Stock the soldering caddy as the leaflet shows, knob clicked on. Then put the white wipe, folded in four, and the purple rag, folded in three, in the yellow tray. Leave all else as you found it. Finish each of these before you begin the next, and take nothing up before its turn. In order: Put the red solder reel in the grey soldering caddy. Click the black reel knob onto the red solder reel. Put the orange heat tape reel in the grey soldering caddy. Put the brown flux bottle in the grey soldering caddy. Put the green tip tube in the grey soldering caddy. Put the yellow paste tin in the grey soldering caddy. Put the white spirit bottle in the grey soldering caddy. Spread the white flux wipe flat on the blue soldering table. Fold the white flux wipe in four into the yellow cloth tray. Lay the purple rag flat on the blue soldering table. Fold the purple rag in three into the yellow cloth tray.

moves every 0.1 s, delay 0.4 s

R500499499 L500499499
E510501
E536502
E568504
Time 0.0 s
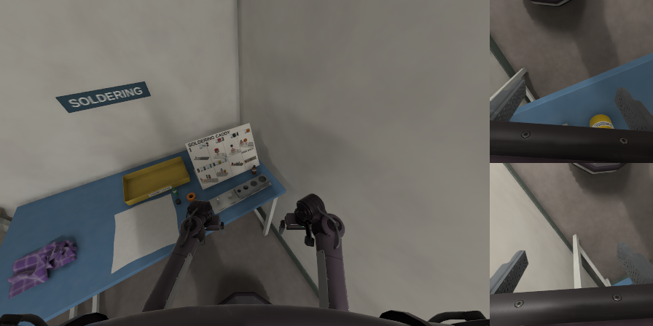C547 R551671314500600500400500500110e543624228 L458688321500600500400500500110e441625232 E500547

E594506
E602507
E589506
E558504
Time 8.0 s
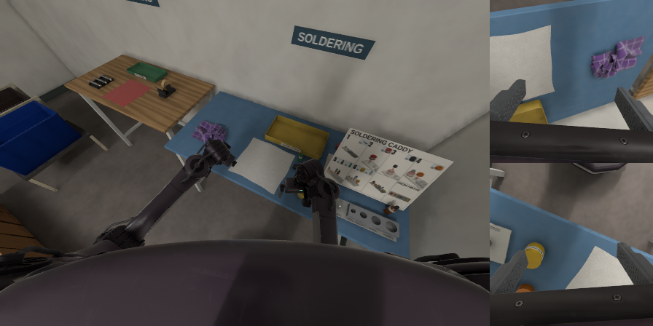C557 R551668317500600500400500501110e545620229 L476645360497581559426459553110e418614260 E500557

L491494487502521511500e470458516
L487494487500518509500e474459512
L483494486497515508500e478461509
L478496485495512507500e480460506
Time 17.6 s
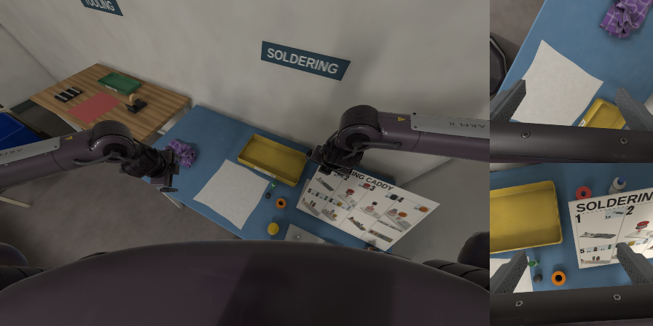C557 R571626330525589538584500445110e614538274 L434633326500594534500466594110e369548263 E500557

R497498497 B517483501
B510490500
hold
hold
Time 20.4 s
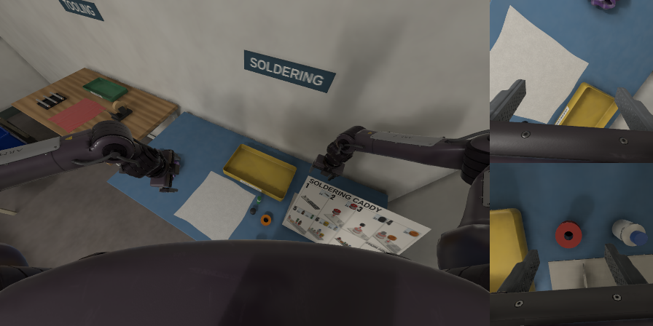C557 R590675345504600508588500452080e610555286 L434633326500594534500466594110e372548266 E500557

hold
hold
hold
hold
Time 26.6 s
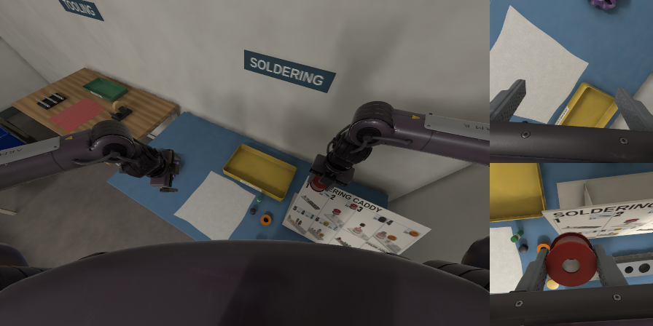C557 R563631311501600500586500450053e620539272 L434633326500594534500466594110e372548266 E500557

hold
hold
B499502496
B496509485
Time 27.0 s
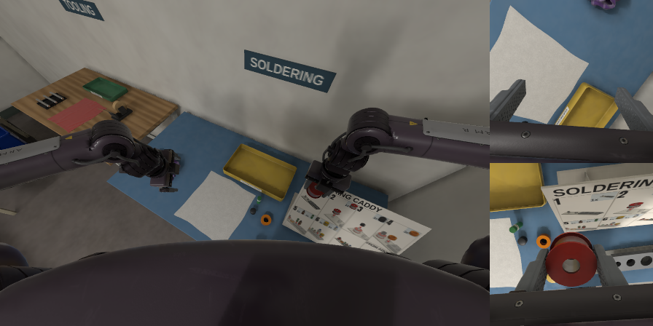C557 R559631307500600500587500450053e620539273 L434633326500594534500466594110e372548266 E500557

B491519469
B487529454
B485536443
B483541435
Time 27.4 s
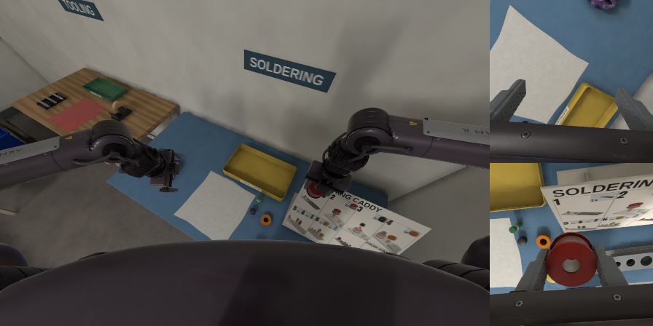C557 R559631307500600500587500450053e619539272 L434633326500594534500466594110e372548266 E500557

B483543432
R500499501500501500500 B483541434
B485537439
B487531449
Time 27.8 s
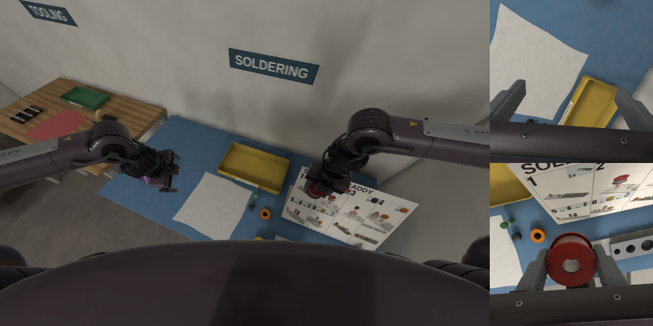C557 R559631307500600500587500450053e618539272 L433633326500594534501466594110e370548264 E500557

B490523462
R502500499 B494513478
hold
hold
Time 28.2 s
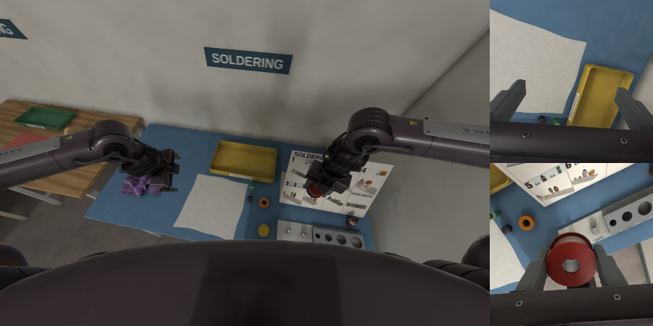C557 R560631308500600500586500449053e620539273 L434633327500594534500466594110e373548267 E500557

hold
hold
hold
hold
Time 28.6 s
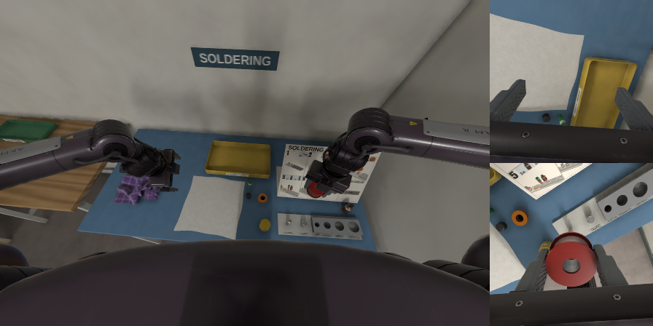C557 R560631308500600500586500449053e621539273 L434633327500594534500466594110e373548267 E500557

hold
hold
hold
hold
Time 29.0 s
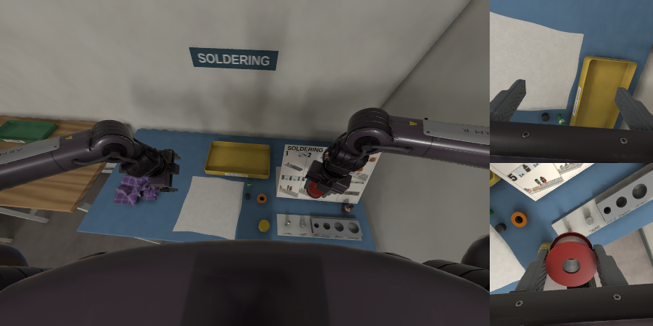C557 R559631307500600500586500449053e619539272 L433633326500594534500466594110e371548265 E500557

R492499485
R482500472500501500500
R480501471
R484503477500501501500
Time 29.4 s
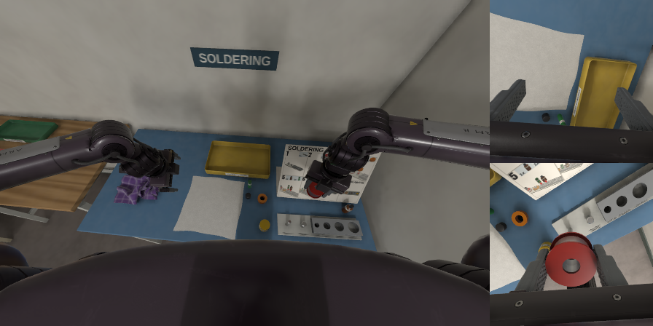C557 R559631307500600500586500449053e620539273 L434633326500594534500466594110e372548266 E500557

R490515485
R495527492
R498533497e492513514
R500534498500500500500e493511512
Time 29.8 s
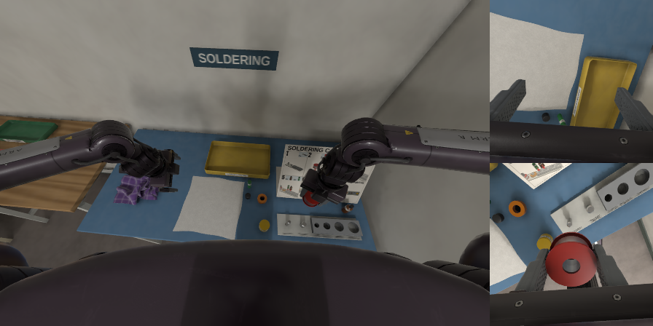C557 R554632299500600500586500448053e618539275 L434633326500594534500466594110e372548266 E500557

R501534498
R500533498
R500533498
R500533499
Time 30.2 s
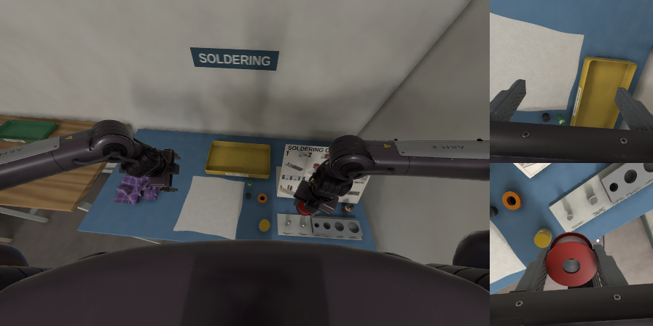C557 R550642295500600500585500448053e616544279 L434633326500594534500466594110e372548266 E500557

R500533499
R500533499e494523502
R501534499
R501533499
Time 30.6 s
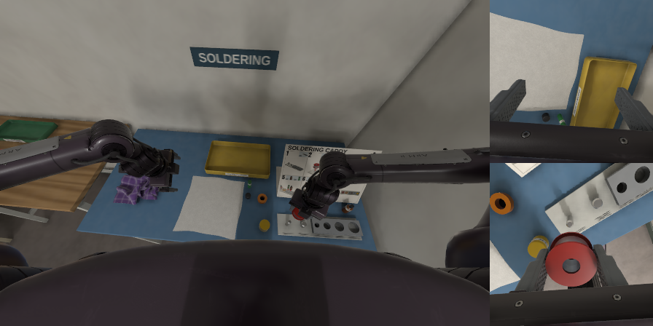C557 R551658295500600500585500448053e614550283 L434633326500594534500466594110e372548266 E500557

R500531499
R500528499
R500517499
hold
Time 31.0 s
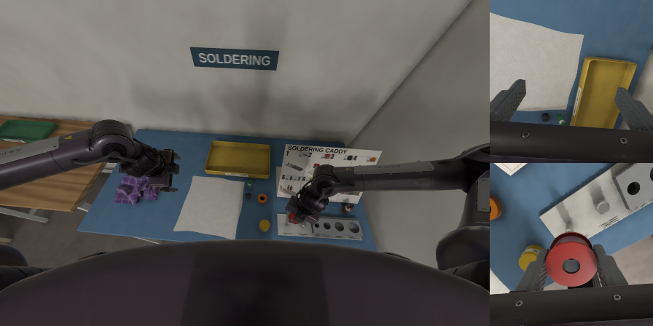C557 R551673295500600500585500448053e611560284 L434633326500594534500466594110e372548266 E500557

hold
hold
R498506499
R496513499
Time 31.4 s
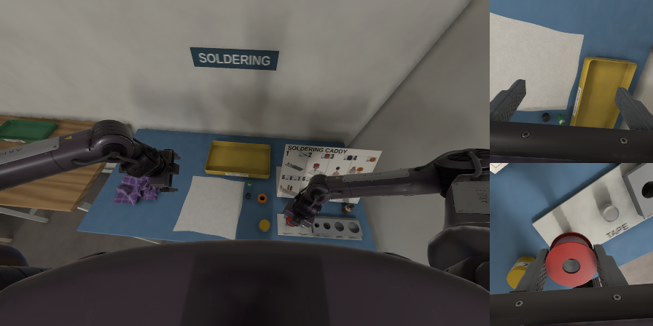C557 R551685295500600500585500448053e607566286 L434633326500594534500466594110e372548266 E500557

R497513499
R499510500
R500512499
R500515499
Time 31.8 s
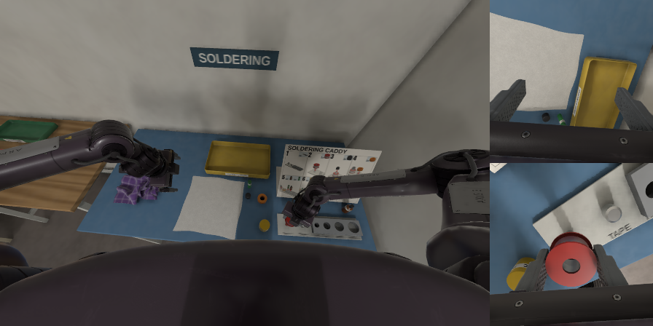C557 R550688295500600500585500448053e607567286 L434633326500594534500466594110e372548266 E500557

R500518499
R501519499e495516496
R500518499
R501517499
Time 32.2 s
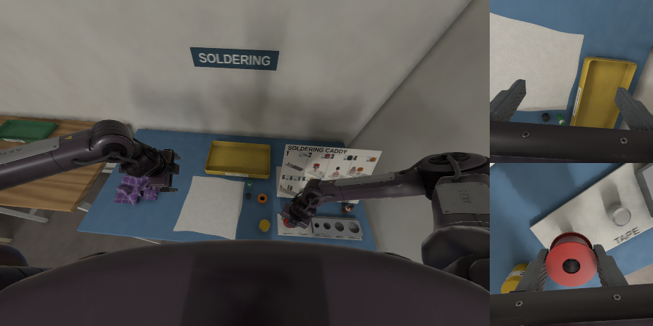C557 R549694295500600500585500448053e604571287 L434633326500594534500466594110e372548266 E500557

R500510499
hold
hold
R500499499500500500515
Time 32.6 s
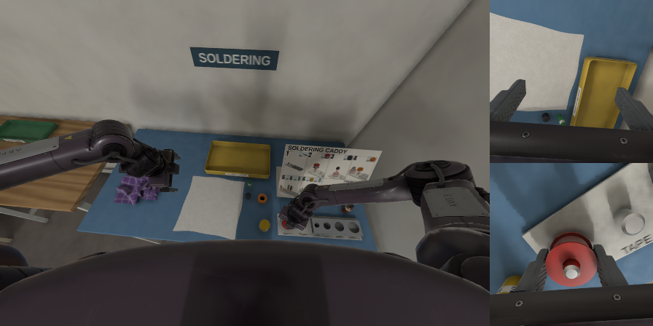C557 R549702295500600500585500448053e602577286 L434633326500594534500466594110e372548266 E500557

hold
hold
R501499499
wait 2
R500497499
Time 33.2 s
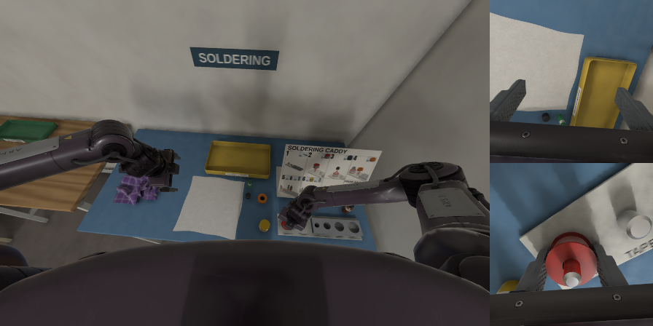C557 R549704295500600500585500448053e600578286 L434633326500594534500466594110e372548266 E500557

R500483499
R498468501500501500487
R488462509500505500500
R477465517500510500500
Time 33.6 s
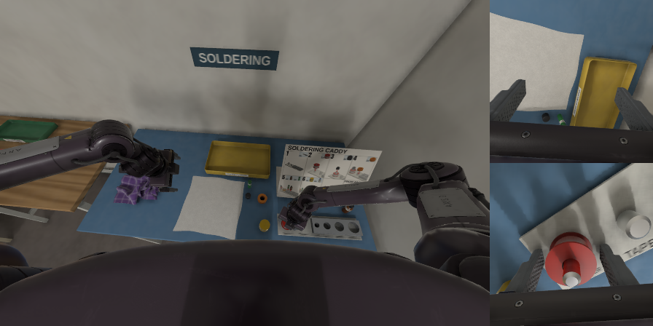C557 R549704295500600500585500448068e601578286 L434633326500594534500466594110e372548266 E500557

R467478524500514500500
R461491529500516500500
R458498531500517499500e460511523
R458499531500517499500e458510521
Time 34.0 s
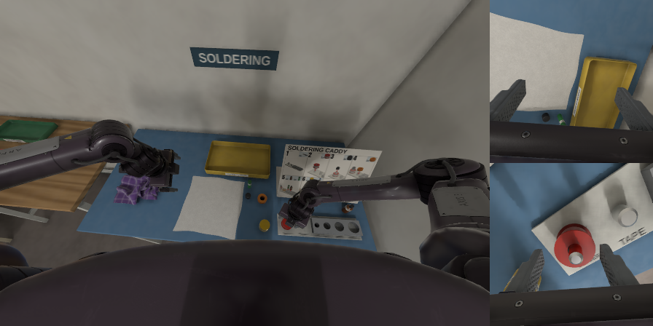C557 R547693297500600500584500445068e604573286 L434633326500594534500466594110e372548266 E500557

R459499531500517500500e458511517
R460499530500517500500e458510514
R459499530500517500500
R460500529500517500500
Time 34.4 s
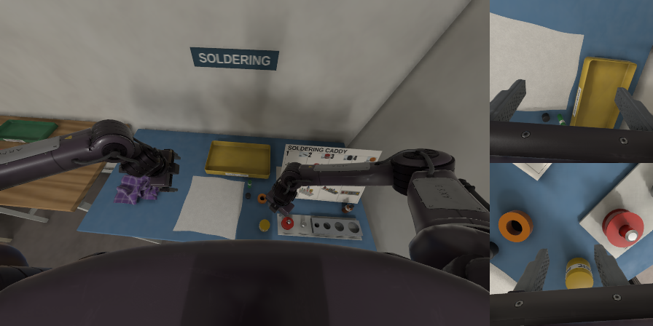C557 R531687309500600500568500427055e592576294 L434633326500594534500466594110e372548266 E500557

R468504524501515500500
R478508517501513501500
R490506508
R498502502501502500500
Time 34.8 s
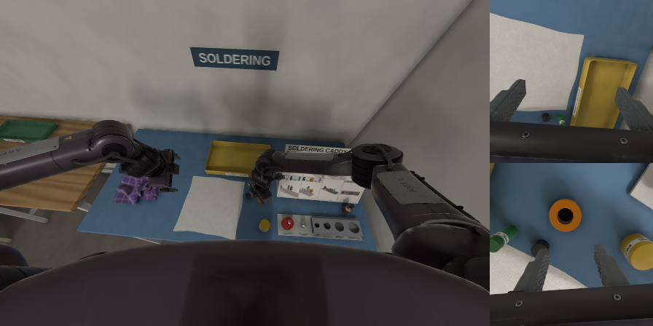C557 R513687323500600500547499412055e573580301 L434633326500594534500466594110e372548265 E500557

hold
R502499499500500500500
hold
hold
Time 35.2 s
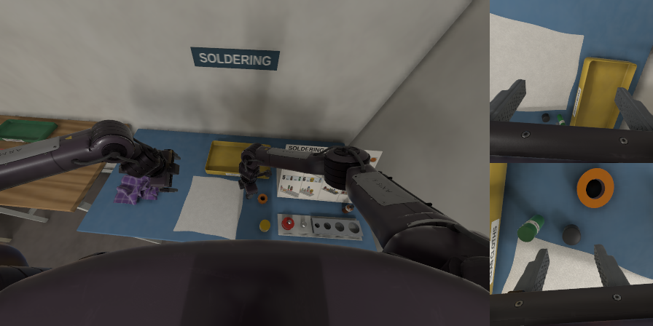C557 R503690331500600500530500405055e561584301 L434633326500594534500466594110e373548265 E500557

R501512499
R502525499
R503529498
R503527498
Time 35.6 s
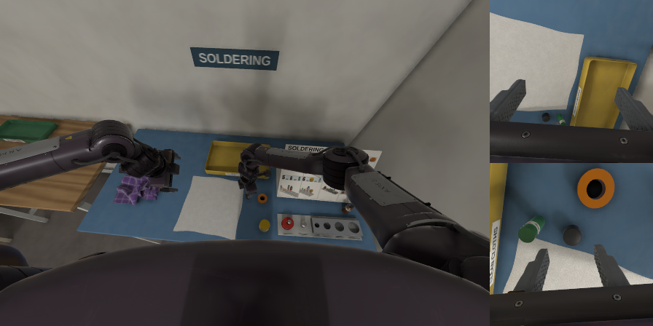C557 R502690331500600500530500405055e560584301 L434633326500594534500466594110e372548266 E500557

R502522498
R501515499
R501508499
hold
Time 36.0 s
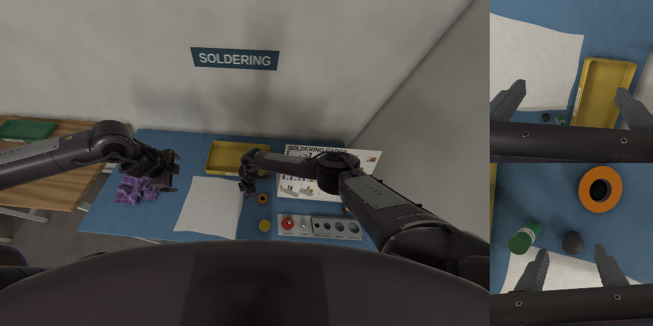C557 R503698331500600500530500405055e556588299 L434633326500594534500466594110e372548265 E500557

hold
R501499499500500500460
R501499499500500500460
R501499499500500500460
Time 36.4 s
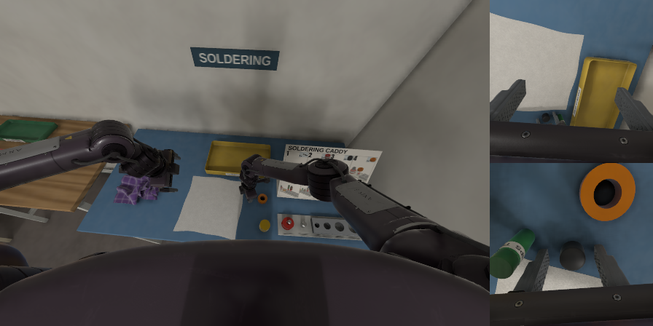C557 R503706331500600500530500405055e552591297 L434633326500594534500466594110e372548266 E500557

hold
R501499498501500500460
R501499498501500501468
hold
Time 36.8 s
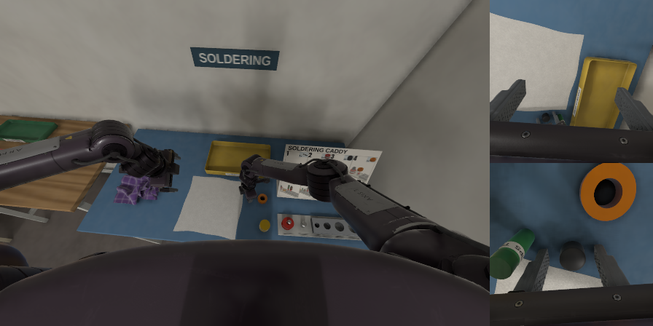C557 R503706331500600500530500405054e551591297 L434633326500594534500466594110e372548266 E500557

hold
hold
hold
hold
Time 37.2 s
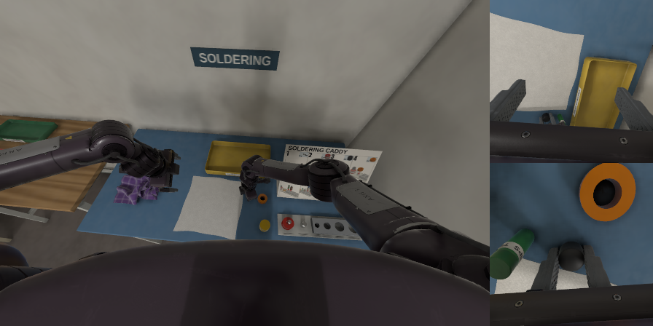C557 R503706331500600500530501405029e553591297 L434633326500594534500466594110e372548266 E500557

hold
R501484499
R502468499
R505458497500499500500e521480513
R509456492499497500500
R520463484499494499500
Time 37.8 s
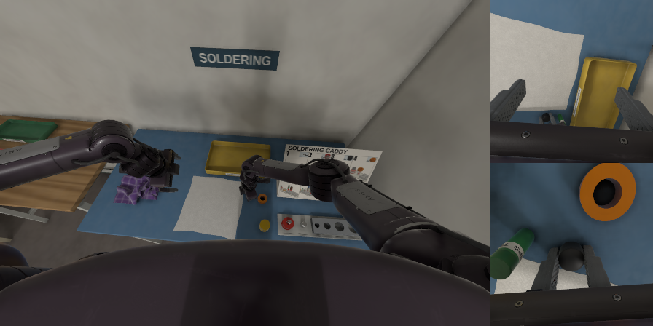C557 R503705331500600500530500405029e553591297 L434633326500594534500466594110e372548266 E500557

R531475477499490499500
R537487472500488500500
R539494470500487500500
R540498468499486500500
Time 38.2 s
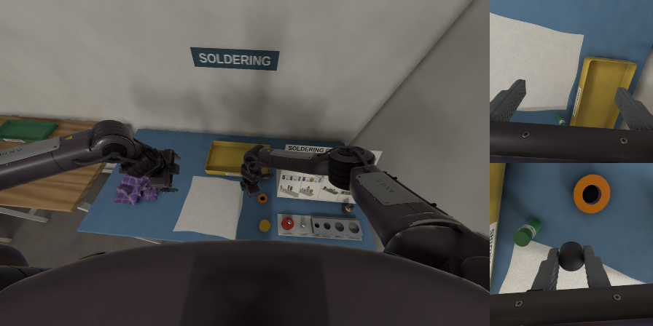C557 R506688329499600501533501406029e564583301 L434633326500594534500466594110e372548265 E500557

R539498469500486500500
R539498468500487500500
R539498469500487500500e535487482
R539498470500487500500e533485481
